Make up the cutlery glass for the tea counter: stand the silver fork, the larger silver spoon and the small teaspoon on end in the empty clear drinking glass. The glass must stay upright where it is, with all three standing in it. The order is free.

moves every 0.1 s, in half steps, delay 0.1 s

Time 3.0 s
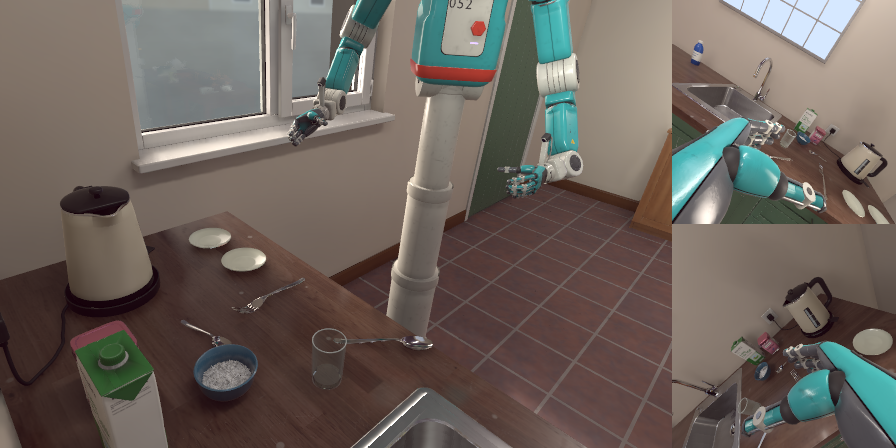C528 R491565483519508402408537485063t510492581i514569582m503570583r492570580l481569568e519516547 L595576458401510509509498600063t510508581i514431582m503430583r492430580l481431568e629531501

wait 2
Rr500493501l500499501
Ri501500500m501500500r500472496l501484505
Ri502500500r501460481l504464497
Rm501500500r502465465l505459479
Rm501500500r502483468l504473470
Rr501496481l501492475
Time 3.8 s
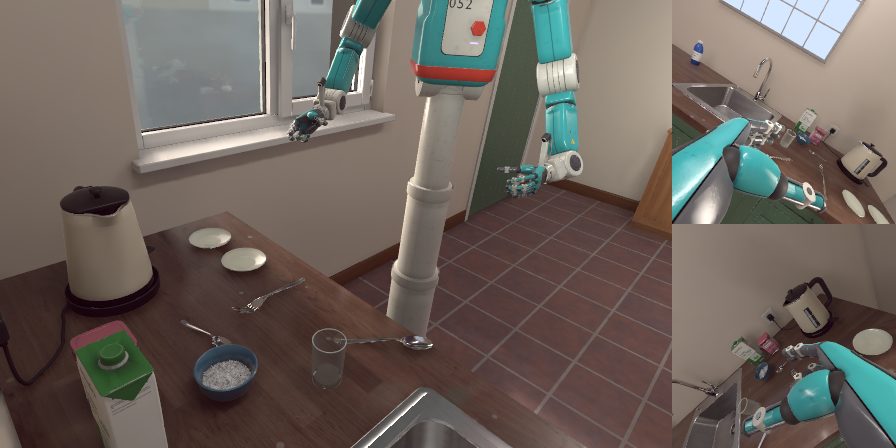C528 R491565483519508402408537485063t510492581i516569582m504570583r493530563l485534566e519516547 L595576458401510509509498600063t510508581i514431582m503430583r492430580l481431568e629531501

Rl500500488
Rl500500497
Rr500500499l500500498
R502504490502498499500
R505510476503496501500
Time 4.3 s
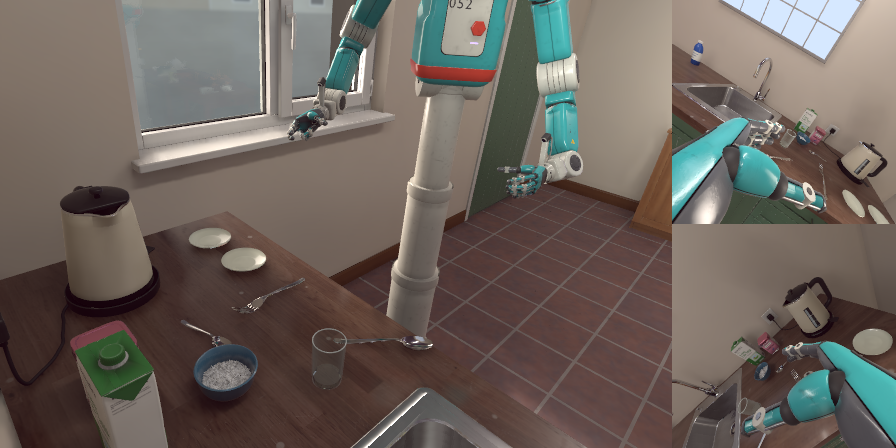C528 R491565483519508402408537485063t510492581i516569582m504570583r494526544l486525540e519516547 L595576458401510509509498600063t510508581i514431582m503430583r492430580l481431568e629531501

R507516460504492500500
R509520444507488501500
R511520428510484502500
R513520412511482506500
R513518399512478508500
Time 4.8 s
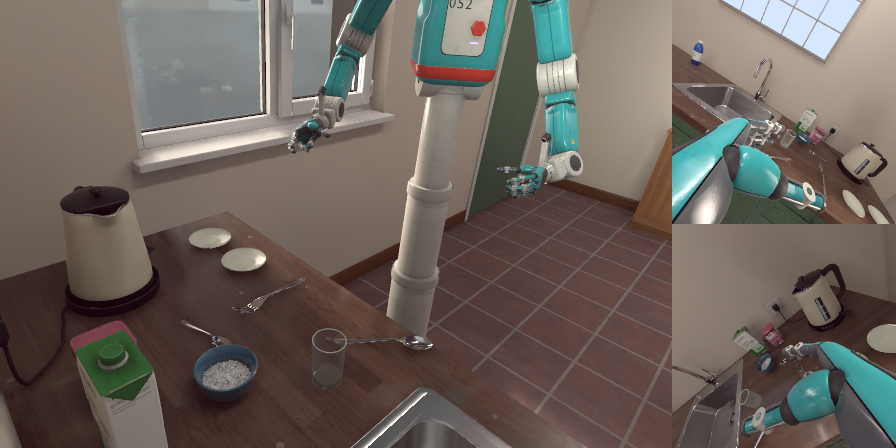C528 R493570471527513405409537479063t510492581i516569582m504570583r494526544l486526540e516521540 L595576458401510509509498600063t510508581i514431582m503430583r492430580l481431568e629531501

R514510390515474511500
R513500383518472516500
R507490379518472521500
R500478378517470525500
R493462381520470531500e465492402
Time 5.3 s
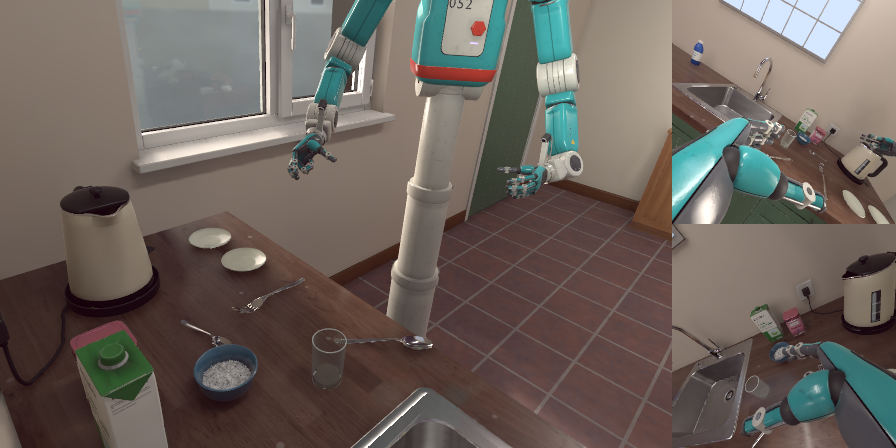C528 R497572441546530416412530463063t510492581i516569582m504570583r494526544l486526540e509528520 L595576458401510509509498600063t510508581i514431582m503430583r492430580l481431568e629531501

R483446388519474535500
R473432396520476537500
R462420410521480539500
R452410423521484539500
R444400439520488537500
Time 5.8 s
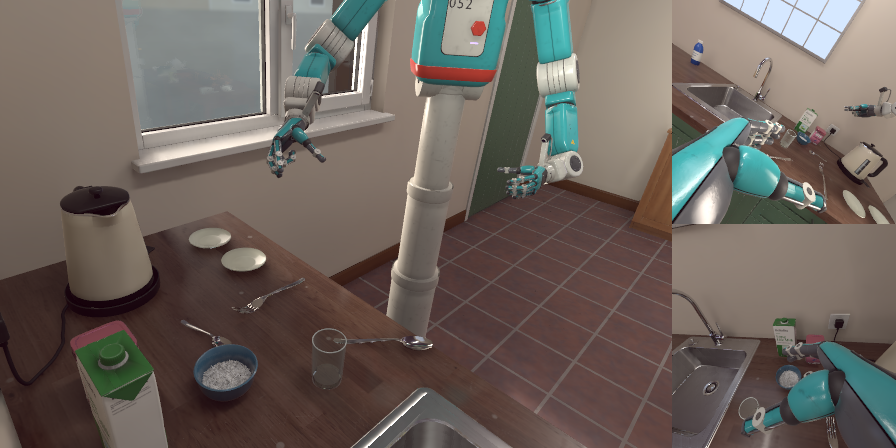C528 R491558412549560436416512446063t510492581i516569582m504570583r494526544l486526540e500522495 L595576457401510509509498600063t510508581i514431582m503430583r492430580l481431568e629531501

R438394457521492534500 L502498504
R437394475520496531500
R437396490518500527500
R441400504518504523500
R447408514516504517500
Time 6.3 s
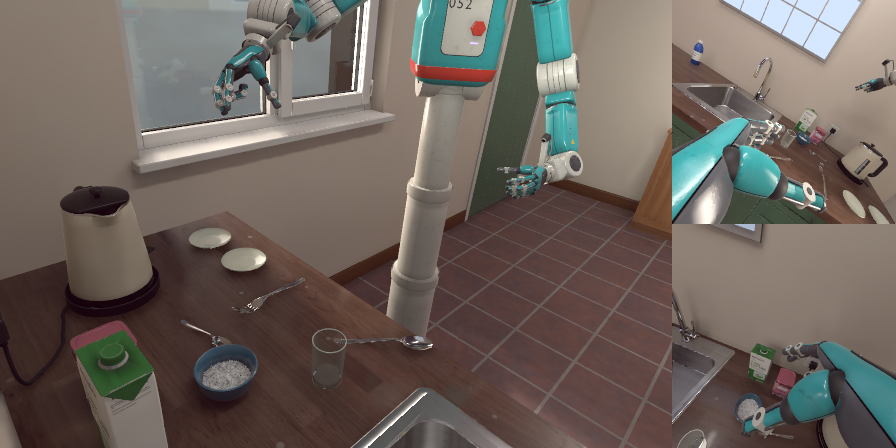C528 R472530402529584454419497442063t510492581i516569582m504570583r494526544l486526540e492503480 L595576458401510509509498600063t510508581i514431582m503430583r492430580l481431568e629531501

R454420520514504513500
R462432523513504510500
R469446524509506507500e490462496
R479460522506504504500
R486472519505502502500
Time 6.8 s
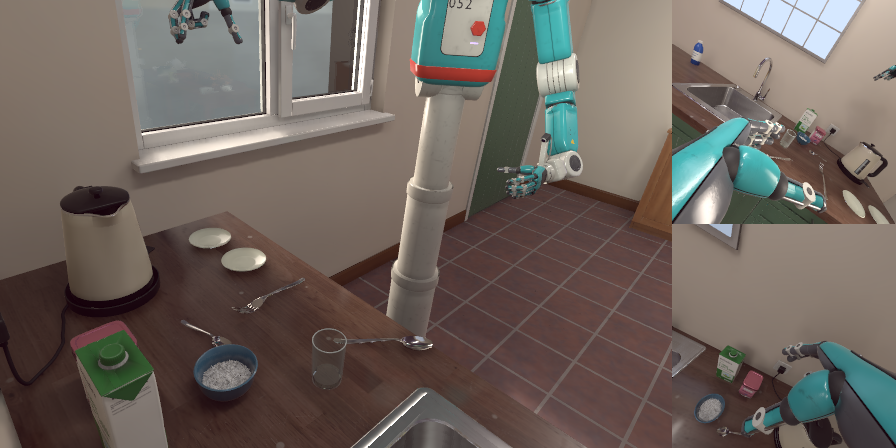C528 R461513406520591463417496445063t510492581i516569582m504570583r494526544l486526540e489494478 L595576458401510509509498600063t510508581i514431582m503430583r492430580l481431568e629531501

R497484512
R502494506
hold
hold
hold
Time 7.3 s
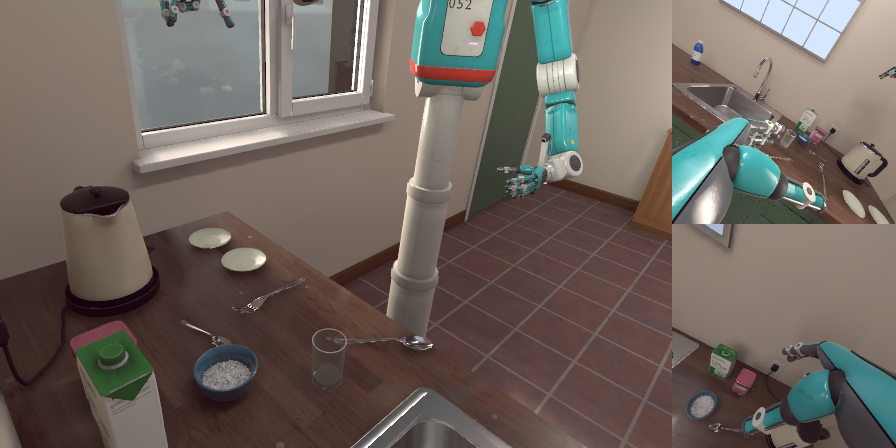C528 R458509408519592465416496445063t510492581i516569582m504570583r494526544l486526540e488491478 L595576458401510509509498600063t510508581i514431582m503430583r492430580l481431568e629531501

hold
hold
R505498507
R508496508
R508496508
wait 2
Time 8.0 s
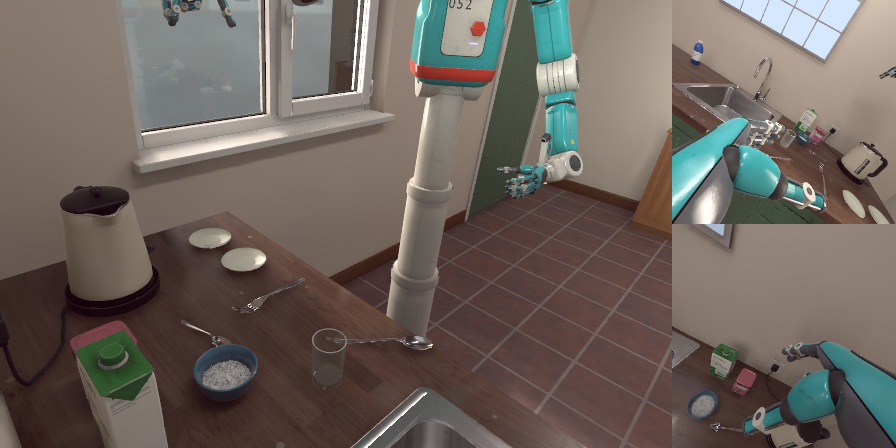C528 R459509408519592465416496445063t510492581i516569582m504570583r494526544l486526540e488492479 L595576458401510509509498600063t510508581i514431582m503430583r492430580l481431568e629531501

hold
R504500505 L502500504
R504506505e503508497 L502506504e500506496
R504512505e504516494 L503514503e500514496
R504520505e506524493 L503520501e502522495
R504526505e504530494 L503526501e503526497
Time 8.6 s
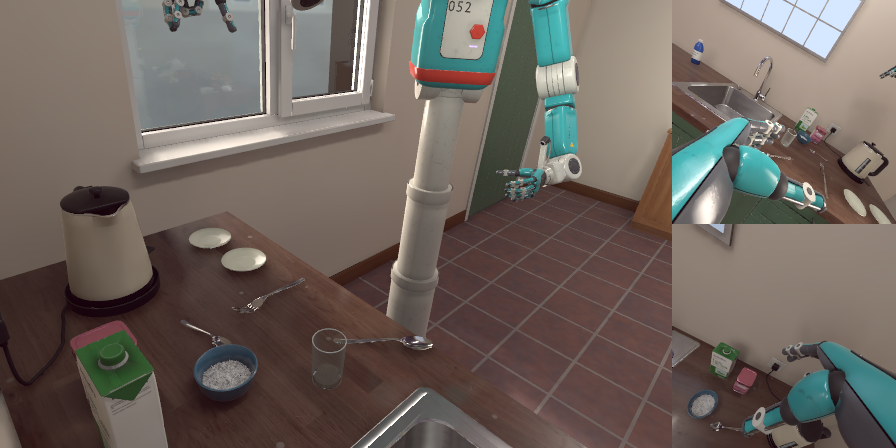C528 R459512409519592465416497445063t510492581i516569582m504570583r494526544l486526540e488495479 L595579458401510509509498600063t510508581i514431582m503430583r492430580l481431568e629534501

R503532503e504536494 L503532503e501534497
R503536503e506542493 L502538504e500540496
R504542505e504546494 L501544502e496542491
R504550505e505550496 L503550501e490544482
R502548506e505548496 L503550503e488544483
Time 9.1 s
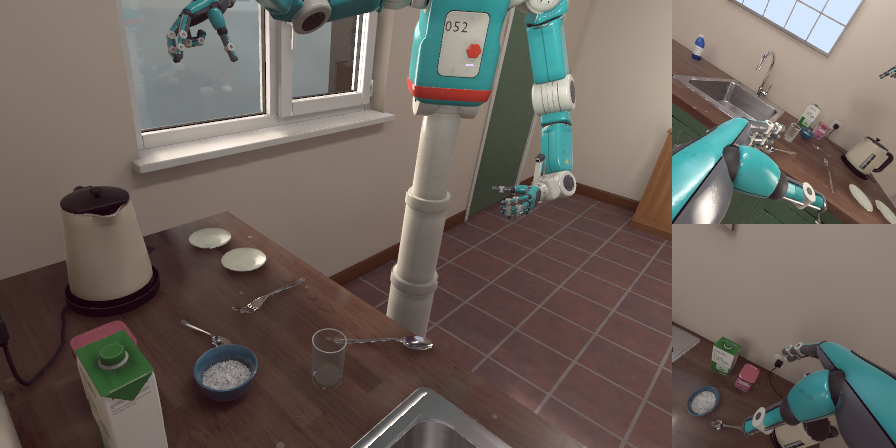C528 R459522409519592465416497445063t510492581i516569582m504570583r494526544l486526540e488504479 L595589458401510509509498600063t510508581i514431582m503430583r492430580l481431568e629542500

R503546503e503546497 L502546504e493542488
R503540503e502542495 L502542504e498542494
R504538505e502542495 L503540501e502542499
R504540505e502546495 L503542501e500544496
R504544505e504546494 L502544504e498544494
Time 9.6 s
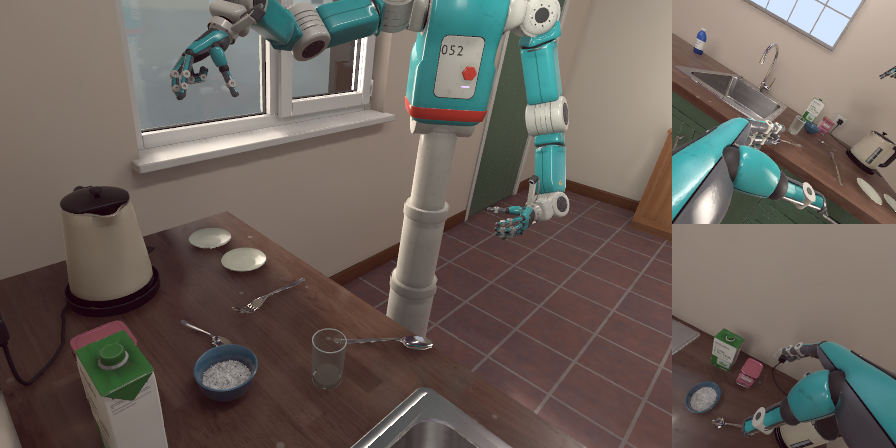C528 R459534409519592465416496445063t510492581i516569582m504570583r494526544l486526540e489516479 L595601458401510509509498600063t510508581i514431582m503430583r492430580l481431568e628553498

R504540505e504544494 L502540504e502542499
R504540505e502542495 L501540502e501542497
R504542505e503544497 L503544501e497542493
R503542503e502544495 L503542503e500544496
R503542503e504544494 L503542503e498542496
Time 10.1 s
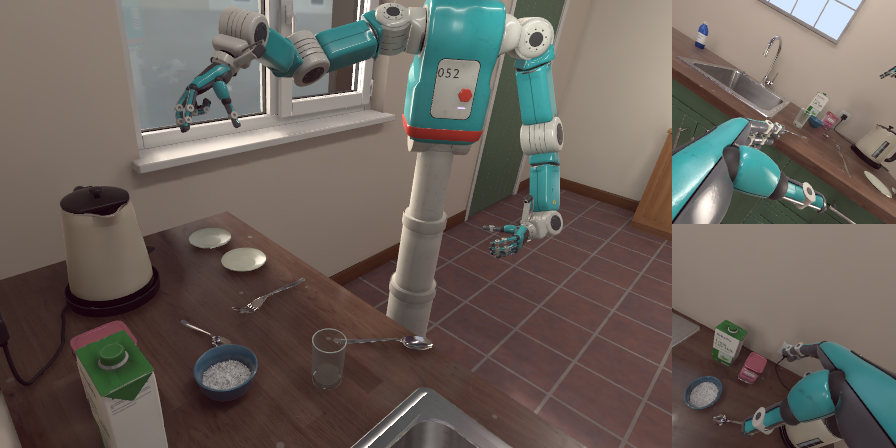C528 R459546409519592465416496445063t510492581i516569582m504570583r494526544l486526540e489528479 L595613458401510509509498600063t510508581i514431582m503430583r492430580l481431568e628565498

R504540505e502544495 L502542504e498542496
R502540506e502542495 L501540502e501542497
R502538504e502542495 L501538502e503542501
R503538503e502542495 L503538501e503542501
R504542505e503544497 L503542503e498542494
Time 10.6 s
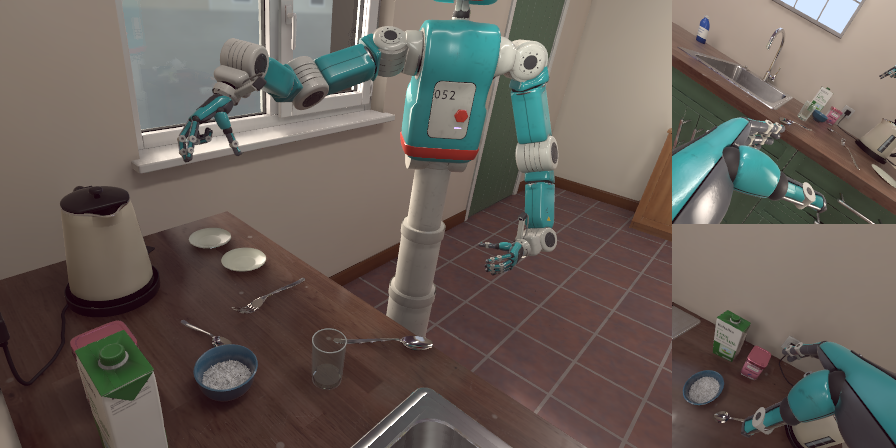C528 R459557409519592465416497445063t510492581i516569582m504570583r494526544l486526540e489540478 L595624458401510509509498600063t510508581i514431582m503430583r492430580l481431568e628576498

R504542505e503544497 L503544503e497542493
R503540503e502542495 L501542502e501542497
R503538503e502542495 L501538502e505542502
R502540504e502544495 L502542504e500542496
R504542505e502544495 L502542504e498542496
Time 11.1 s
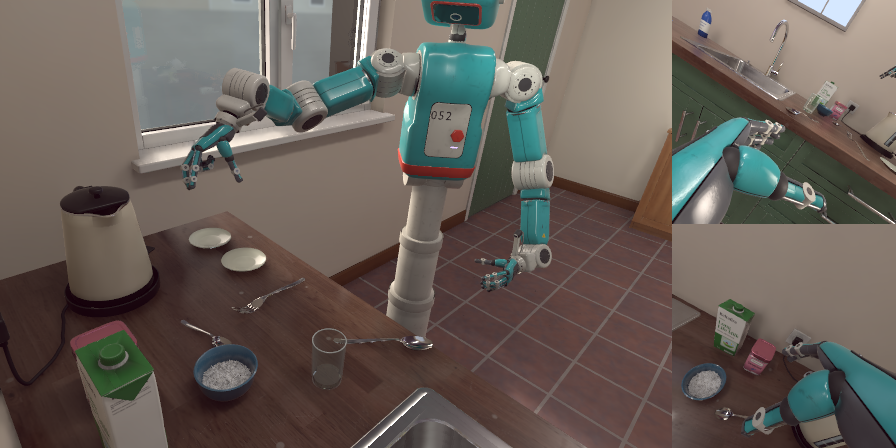C528 R459568409519592465416496445063t510492581i516569582m504570583r494526544l486526540e489551478 L595635458401510509509498600063t510508581i514431582m503430583r492430580l481431568e629587498

R503540503e502542495 L501538502e502542499
R503540503e502542495 L503540501e498542496
R503538503e502542495 L503540501e501542497
R503540503e502544495 L501540502e502542499
R504540505e503544497 L502542504e501542497
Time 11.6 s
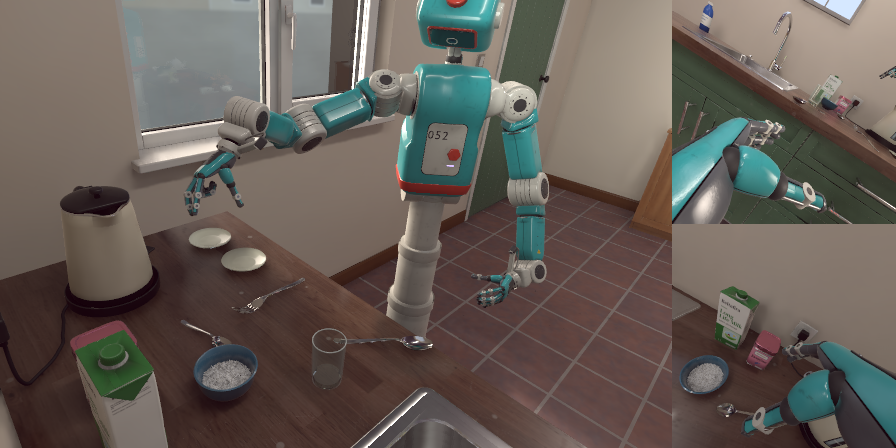C528 R459579409519592465416496445063t510492581i516569582m504570583r494526544l486526540e489563478 L595646458401510509509498600063t510508581i514431582m503430583r492430580l481431568e629598498

R504542505e503544497 L501542502e500542496
R502540504e502544495 L503540501e501542497
R502538504e502542495 L503538501e504542500
R503540503e502544495 L502540504e504542498
R503540503e502544495 L502542504e501542497
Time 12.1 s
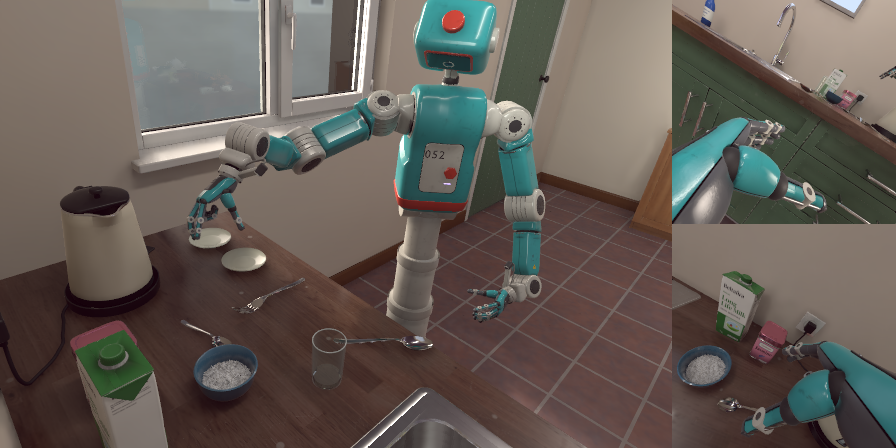C528 R459590409519592465416496445063t510492581i516569582m504570583r494526544l486526540e489575478 L595657458401510509509498600063t510508581i514431582m503430583r492430580l481431568e629610498

R503542503e500544496 L503542501e498542496
R503540503e501544497 L501542502e500542496
R502540506e502544495 L501540502e501542497
R502540506e502544495 L503540501e501542497
R503536503e502542495 L501538502e507540501
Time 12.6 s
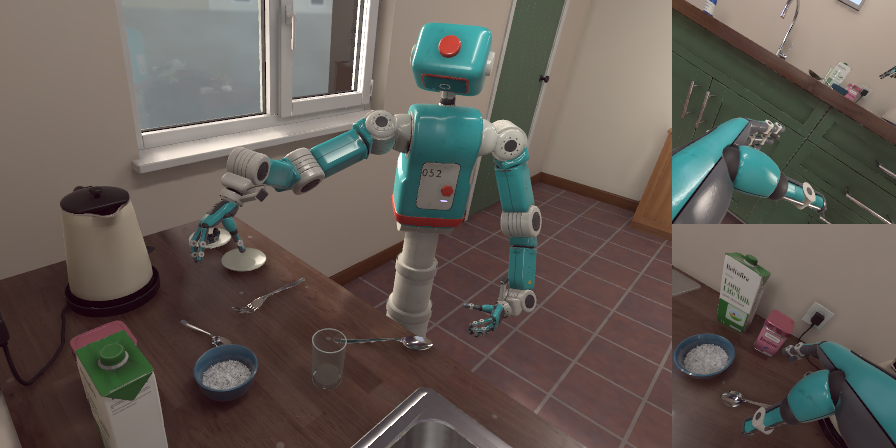C528 R459603409519592465416496445063t510492581i516569582m504570583r494526544l486526540e489589477 L595670458401510509509498600063t510508581i514431582m503430583r492430580l481431568e630623498

R503530503e501540493 L501532502e517538508
R503524503e501534493 L501524502e515532509
R503516503e504524494 L503518501e507522501
R503510503e504514494 L503512503e500512496
L501504502
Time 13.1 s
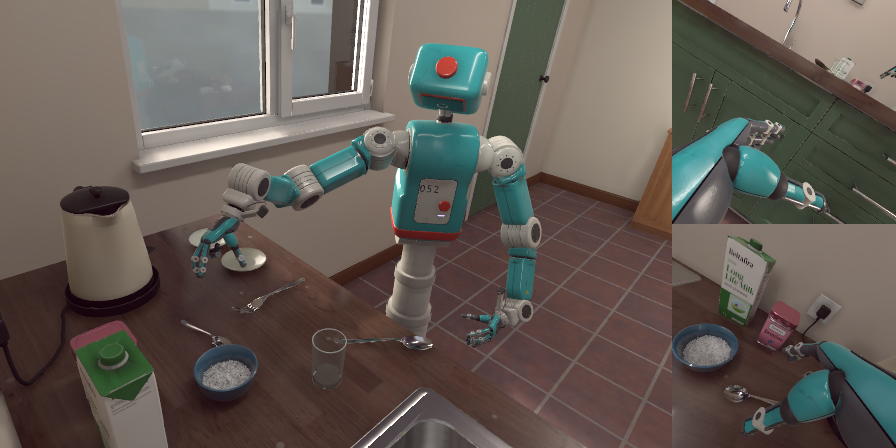C528 R459609409519592465416496445063t510492581i516569582m504570583r494526544l486526540e489597477 L595676458401510509509498600063t510508581i514431582m503430583r492430580l481431568e633630499

R502502504
hold
hold
hold
R503502503 L503504503
R503514503e506520493 L502516504e502514495
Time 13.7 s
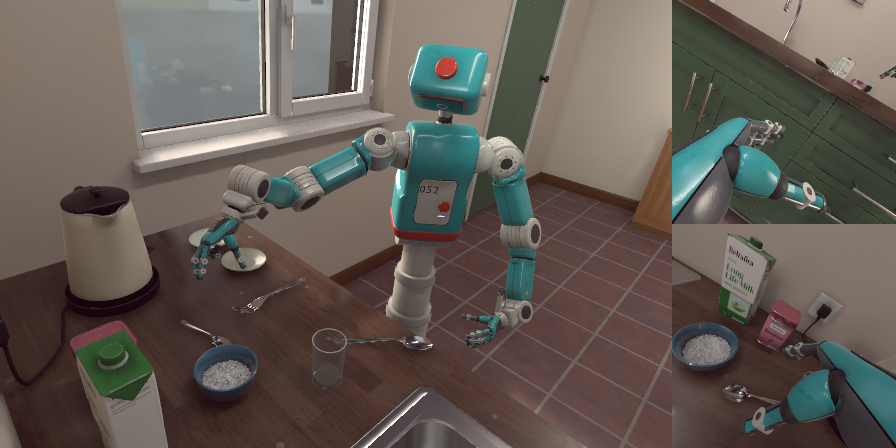C528 R459609409519592465416496445063t510492581i516569582m504570583r494526544l486526540e489597476 L595676458401510509509498600063t510508581i514431582m503430583r492430580l481431568e633630499

R503532503e507540491 L501532502e507532495
R503546503e507554491 L503546501e501544493
R503554503e508556492 L503554501e489548485
R502552504e506552493 L501552502e489548485
R502544504e504548494 L501546502e497544493
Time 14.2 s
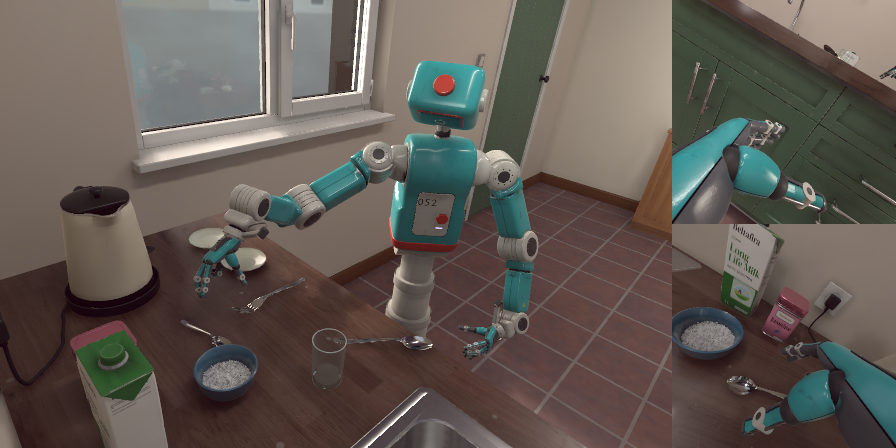C528 R459620409519592465416496445063t510492581i516569582m504570583r494526544l486526540e491608475 L595687458401510509509498600063t510508581i514431582m503430583r492430580l481431568e632638497

R503538503e505546491 L501540502e506542498
R503530503e504544490 L501532502e517536504
Re504528490 Le519522505
hold
hold
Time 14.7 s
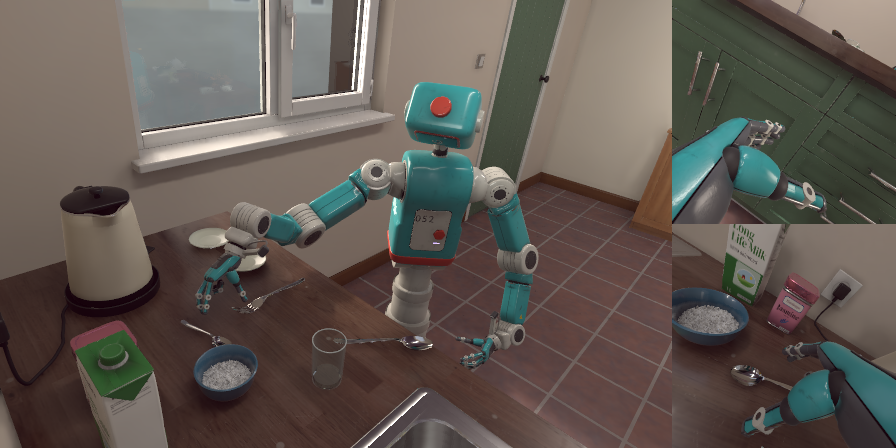C528 R459628409519592465416496445063t510492581i516569582m504570583r494526544l486526540e491619474 L595695458401510509509498600063t510508581i514431582m503430583r492430580l481431568e635648497

hold
hold
hold
L503500501 E497495
E484474
E467447
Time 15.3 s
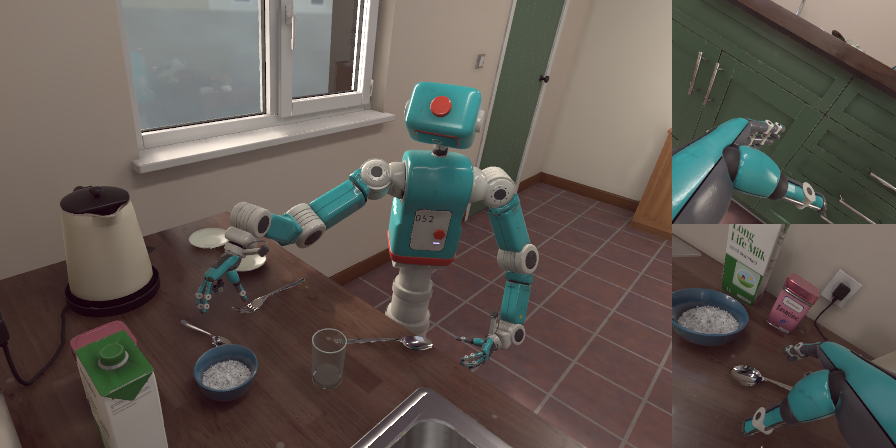C528 R459628409519592465416496445063t510492581i516569582m504570583r494526544l486526540e491619474 L595695458401510509509498600063t510508581i514431582m503430583r492430580l481431568e635648497

E455427
E455427
E469449
hold
hold
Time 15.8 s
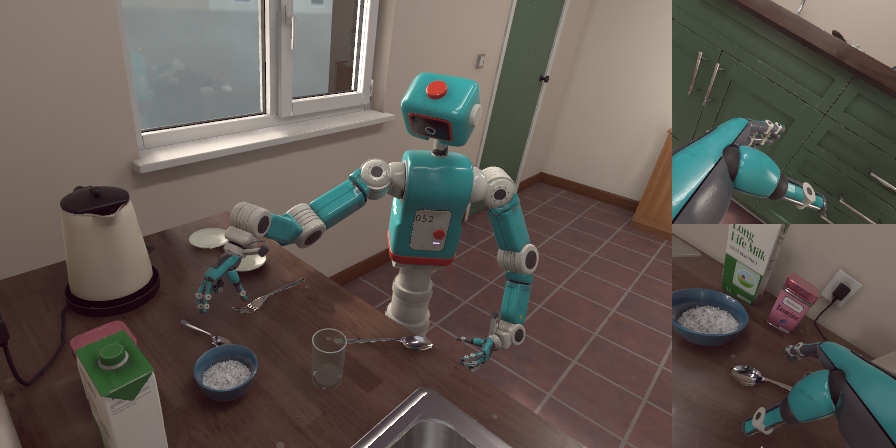C528 R459628409519592465416496445063t510492581i516569582m504570583r494526544l486526540e491619474 L595695458401510509509498600063t510508581i514431582m503430583r492430580l481431568e635648497

hold
hold
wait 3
Re492492506
Re480482517
Re476476522
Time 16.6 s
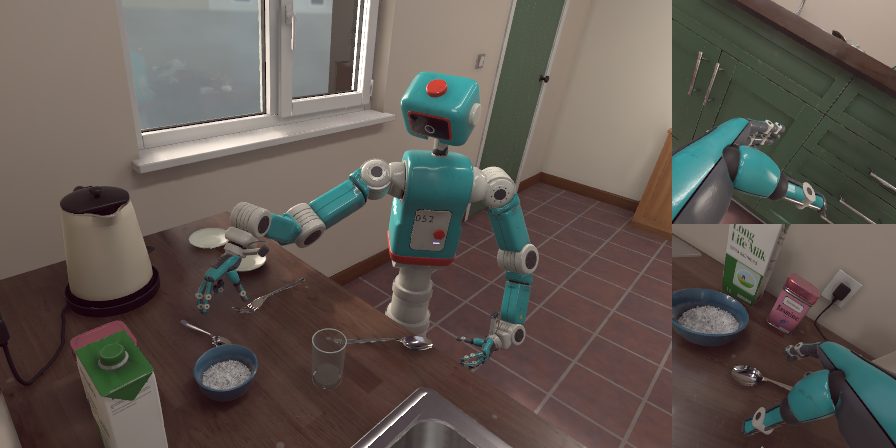C528 R459628409519592465416496445063t510492581i516569582m504570583r494526544l486526540e491619474 L595695458401510509509498600063t510508581i514431582m503430583r492430580l481431568e635648497

Re480474520
Re483472517
Re485472513
Re488472511
Re491474509
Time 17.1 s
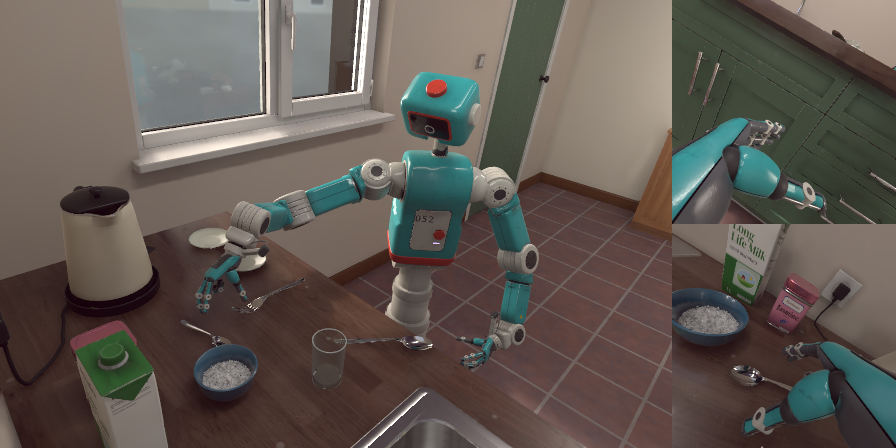C528 R459628409519592465416496445063t510492581i516569582m504570583r494526544l486526540e485612480 L595695458401510509509498600063t510508581i514431582m503430583r492430580l481431568e635648497

Re493474507
hold
hold
R504500502
hold
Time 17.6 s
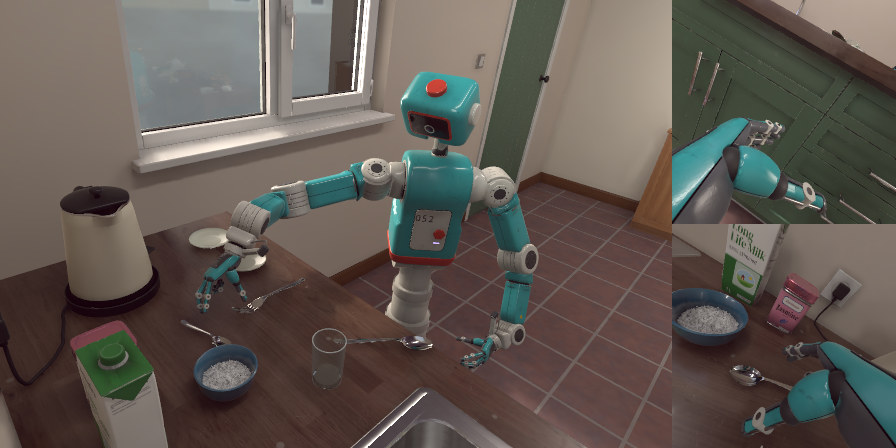C528 R459628409519592465416496445063t510492581i516569582m504570583r494526544l486526540e483607482 L595695458401510509509498600063t510508581i514431582m503430583r492430580l481431568e635648497

hold
Rt500501500i500499500m500499500
R499502496t500514501i500486501m500488500
R495508489t500514501
R490512483t500513500i500488500m500488500
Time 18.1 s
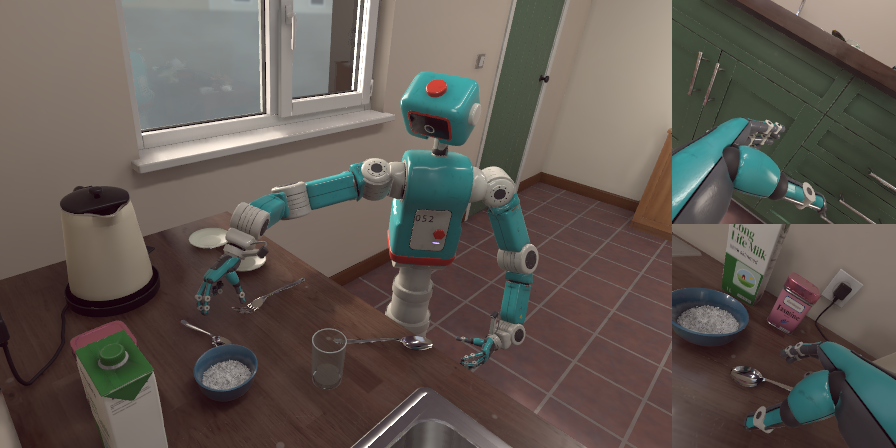C528 R459629408519592465416496445054t510499582i516562583m504564583r494526544l486526540e483607481 L595695458401510509509498600063t510508581i514431582m503430583r492430580l481431568e635648497

R489514478500502503500t500510500i500490500m500488500
R493510483t500508499i500497499m500494499
R496506491500500500500t502526493i499487497m500485496r500500498l500500498
R499502498t500509499i499495499m500496499r500500499l500500499
Rt502523491i499486497m499488497r500500499l500500499
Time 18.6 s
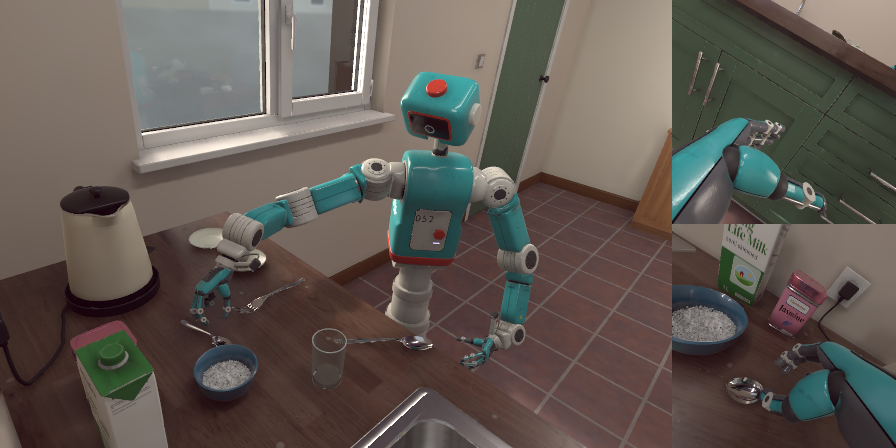C528 R456632403518592465416496446015t511521580i515547582m504546581r494526543l486526539e487608474 L595695458401510509509498600063t510508581i514431582m503430583r492430580l481431568e635648497

Rt499488503i500504502m500504502r500500501l500500501
hold
hold
hold
R502498503
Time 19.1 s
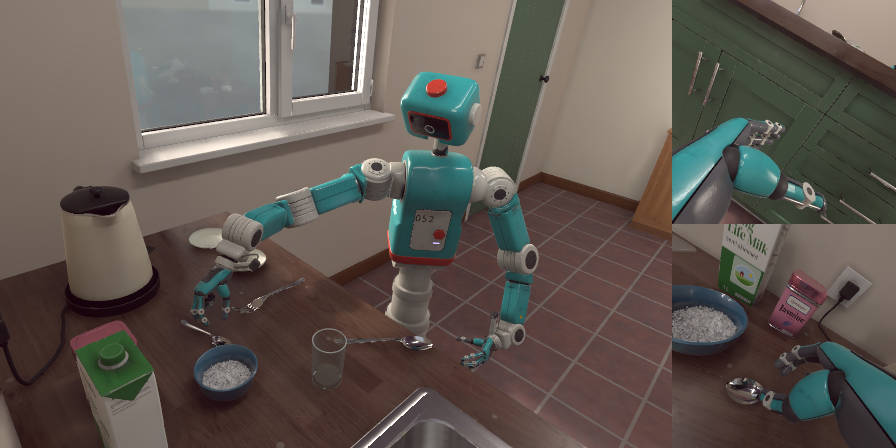C528 R456632403518592465416496446024t510514582i515548583m504548582r494526543l486526539e487608474 L595695458401510509509498600063t510508581i514431582m503430583r492430580l481431568e635648497

R501498502
hold
hold
R502496503
hold
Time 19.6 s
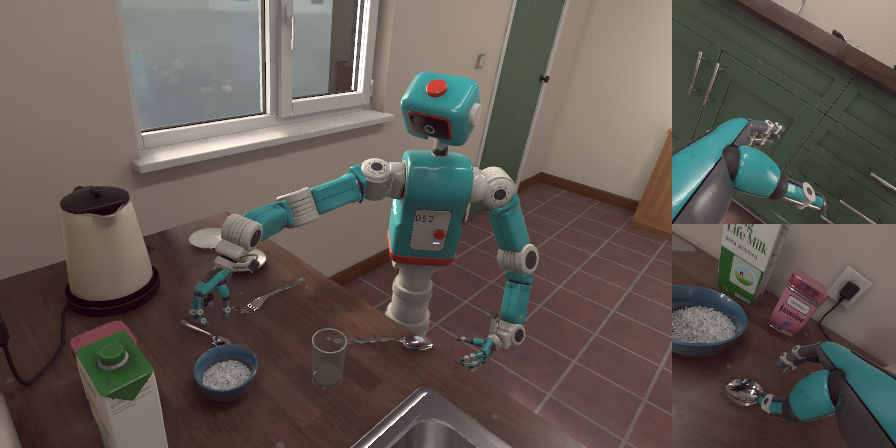C528 R456632403518592465416496446026t510512582i515549583m504549583r494526543l486526539e488608473 L595695458401510509509498600063t510508581i514431582m503430583r492430580l481431568e635648497

R502498503
R504500502
R506504501
R508508501
R508510501
R507508500
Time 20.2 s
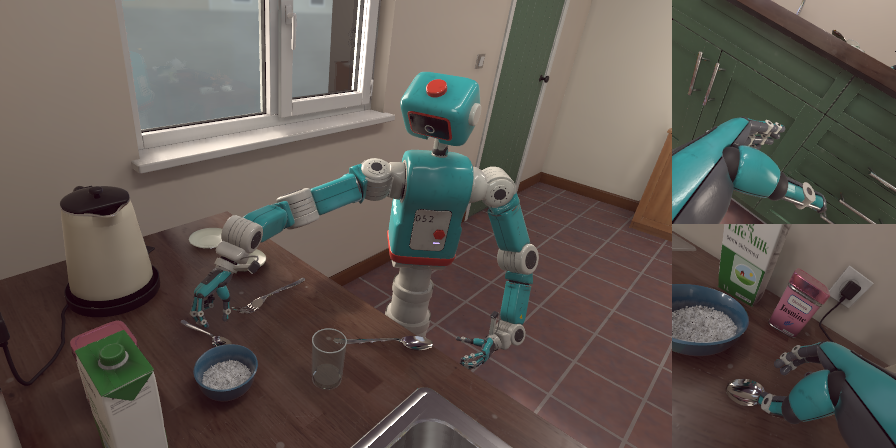C528 R456633402518592465416496446026t510512582i515549583m504549583r494526543l486526539e488608473 L595695458401510509509498600063t510508581i514431582m503430583r492430580l481431568e635648497

R509508499
R509508499
R507508500
R508508501500498500500
R508508501
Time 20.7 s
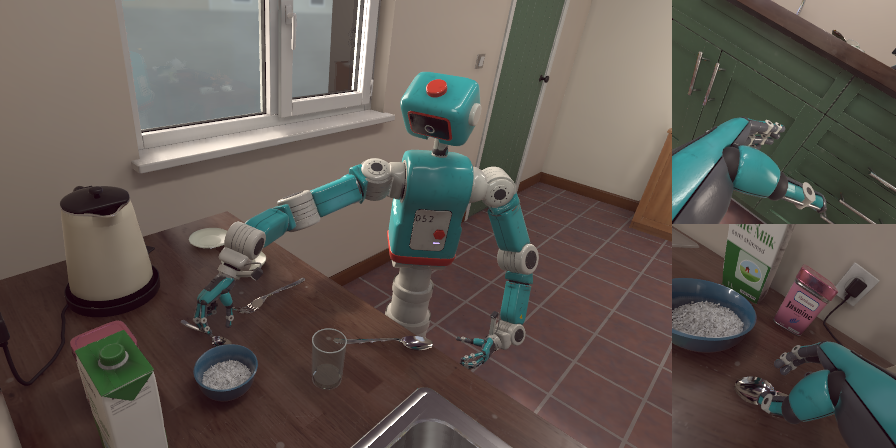C528 R457635401518592465416496446026t510512582i515549583m504549583r494526543l486526539e488609473 L595695458401510509509498600063t510508581i514431582m503430583r492430580l481431568e635648497

R507508500
R507508500
R504508499
R503508500
R503510500
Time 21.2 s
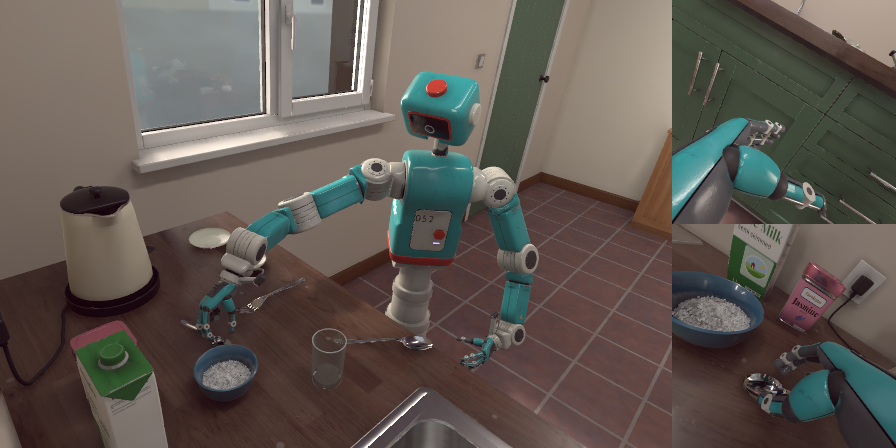C528 R458638401519592466417496445026t510512582i515549583m504549583r494526543l486526539e489610472 L595695458401510509509498600063t510508581i514431582m503430583r492430580l481431568e635648497

R503510500
R501508502
R501508502
R498510501
R498510501
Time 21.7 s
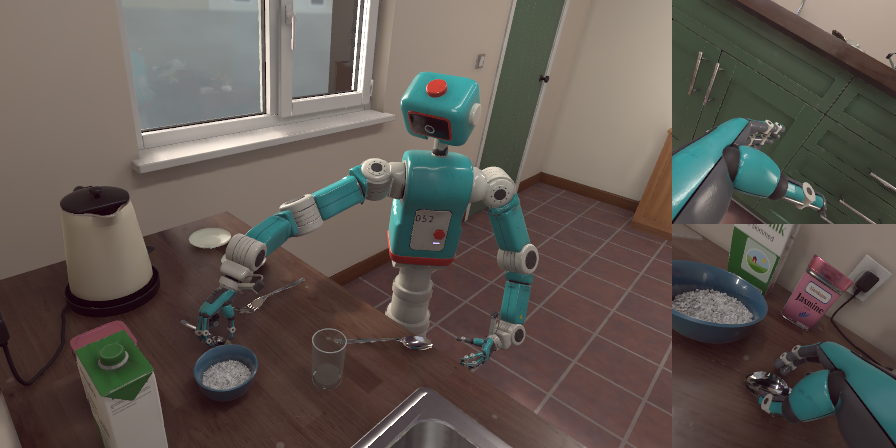C528 R458641400519592466417496445026t510512582i515549583m504549583r494526543l486526539e490611471 L595695458401510509509498600063t510508581i514431582m503430583r492430580l481431568e635648497

R498508501
R501508502
R501508502
R498510501
R503498505
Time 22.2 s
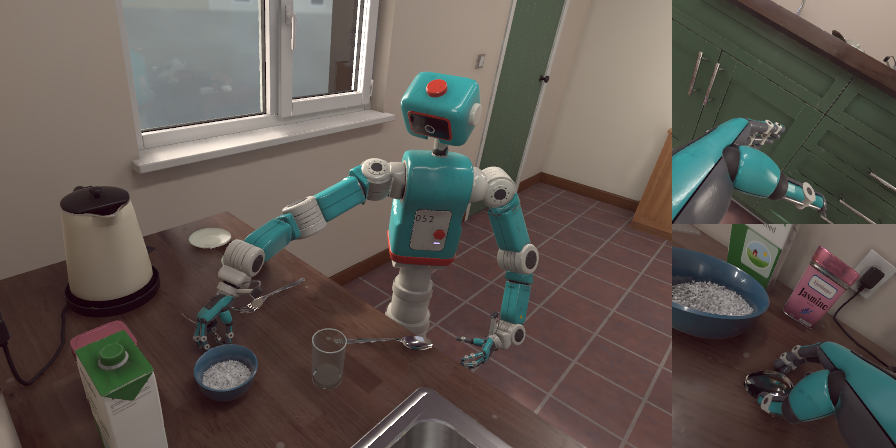C528 R457644399519592465417496445026t510512582i515549583m504548582r494526543l486526539e492611469 L595695458401510509509498600063t510508581i514431582m503430583r492430580l481431568e635648497

R505496504t499501500
hold
hold
hold
hold
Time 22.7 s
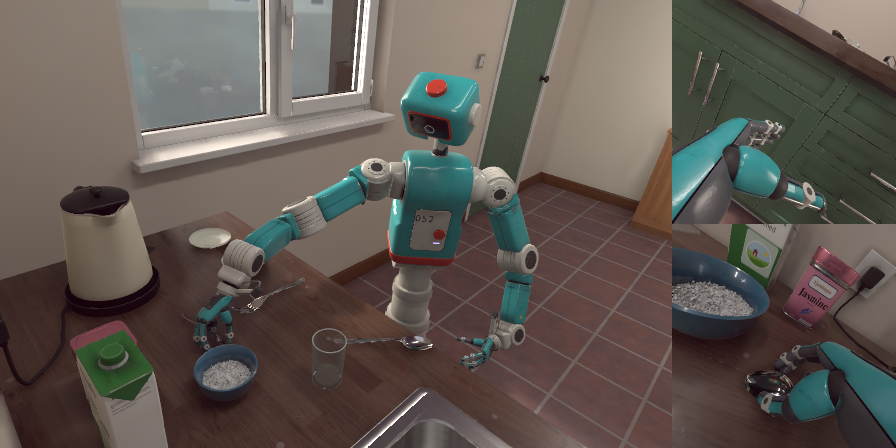C528 R457643399519592466417496445026t510512582i515549583m504549582r494526543l486526539e492611469 L595695458401510509509498600063t510508581i514431582m503430583r492430580l481431568e635648497

R505500506t499506500i500493500m500495500
R507500507t500505500
R507500507t500505500i500493499
R509500506t500505500i500493499m500495500
R507500507i500494500m500495500
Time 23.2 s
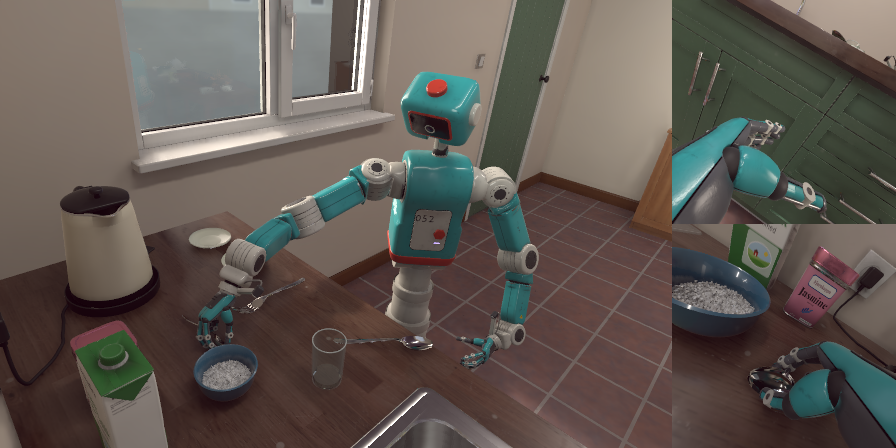C528 R458643400519592465417496445017t510517582i515542583m504545583r494526543l486526539e491612470 L595695458401510509509498600063t510508581i514431582m503430583r492430580l481431568e635648497

R507500507t499504500
R506500505t499505500i500494500m499495500
Rt500506499i500498499m500495500
Rt500507499i500499499m500495500
Rt500507500m500495500
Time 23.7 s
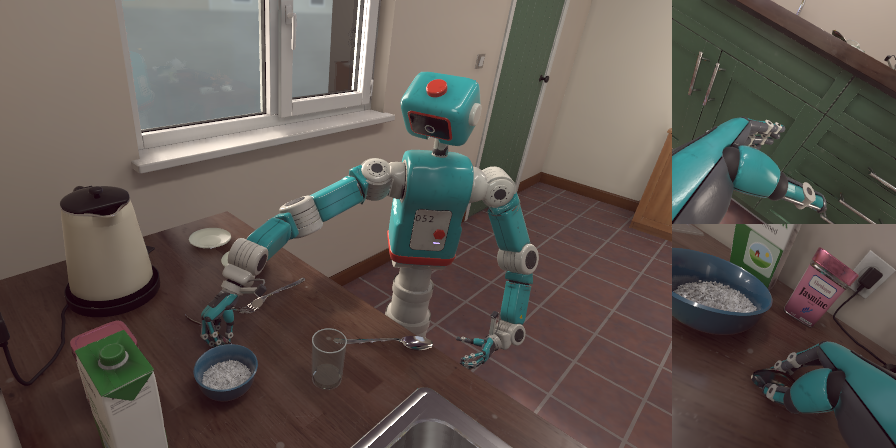C528 R459643400518592465417496445006t510522583i516536584m504540583r494526543l486526539e490613472 L595695458401510509509498600063t510508581i514431582m503430583r492430580l481431568e635648497

Rt499500500m500495500
Rt500504498i499496499m499497499
Rt501512494i498493497m499494496r500500499l501500499
Rt503520490i498490496m499491495r500500498l501500498
Rt503519490i498490496m499491495
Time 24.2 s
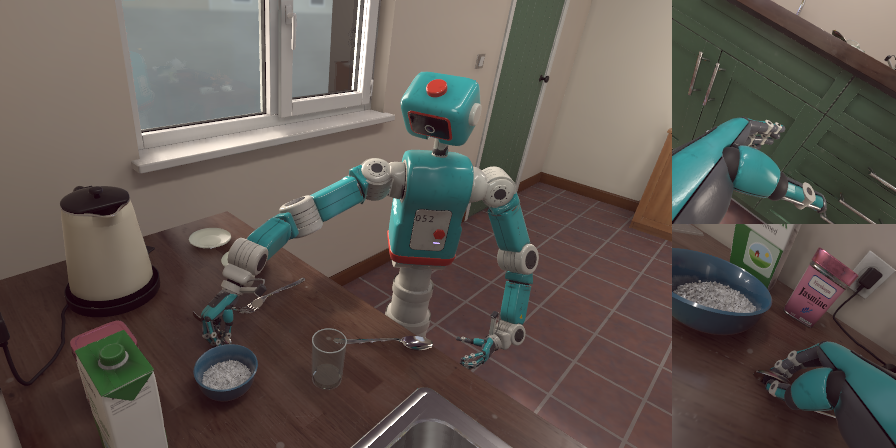C528 R459643400518592465417496445000t510526582i515535583m504536582r494526543l486526539e490613472 L595695458401510509509498600063t510508581i514431582m503430583r492430580l481431568e635648497

R505494504r500500498
R508484504t502517491i498490495r500500498l500500498
R515464507494500499500t502514494i498491496m500493496
R523444505489500495500t502510496i498492497m500494497r500500498
R537426503481498491500t502511495i497493497l500500498
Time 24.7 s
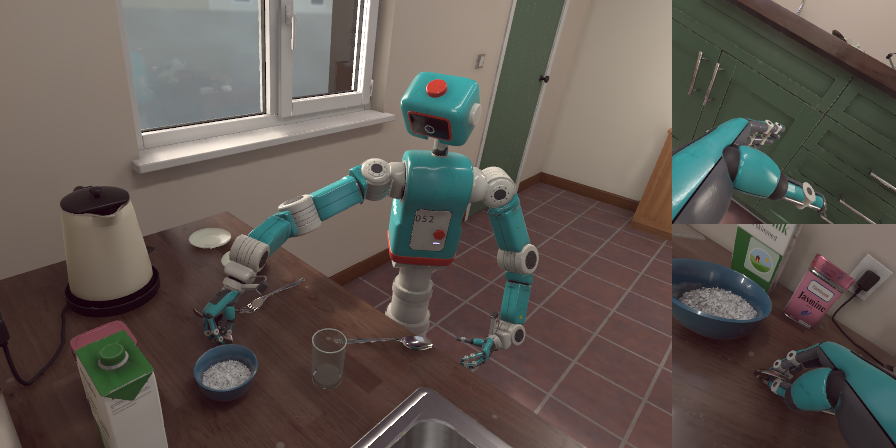C528 R460640401519592464417496445000t510528581i517535582m504536582r494526540l486526536e488612474 L595695458401510509509498600063t510508581i514431582m503430583r492430580l481431568e635648497

R548412498472496488500r500500498
R555408495467496484500
R560408491463496482500t502513494r500501499l500501499
R563412489460494479500t502515493i498491496m500493496
R566418485460492479500t502513494i498492496
